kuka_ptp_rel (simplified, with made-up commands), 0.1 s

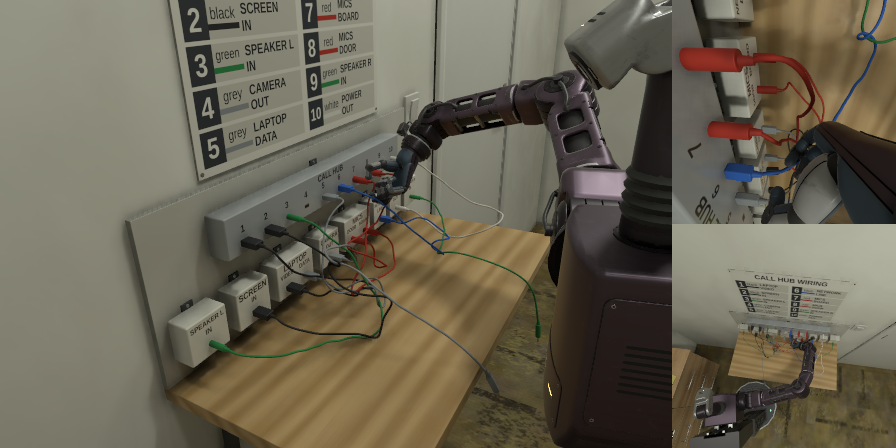R joints 1 114 -24 80 -12 61 -71, 454 -461 1075, 80 59 -12, -20 8 -98, 14, tips 14 21 90, 14 59 91, 6 36 62, -8 34 58, -18 33 49. Torso joints 626. Base. Camera 194 498 1422, 30 -87 -40, -95 -31 -5

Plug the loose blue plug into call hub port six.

PTP_REL {A1 2.83, A2 1.52, A3 -3.12, A4 0.54, A5 0.33, A6 1.33, A7 -2.29}
GRIP(13.6)
SET_ring({ring_x 0.0, ring_y 0.5, ring_z -2.5})
SET_little({little_x -0.2, little_y -1.0, little_z 1.2})
SET_torso({t1 -0.9})
SET_base({forward -0.3, left 0.1, turn_left -0.03})
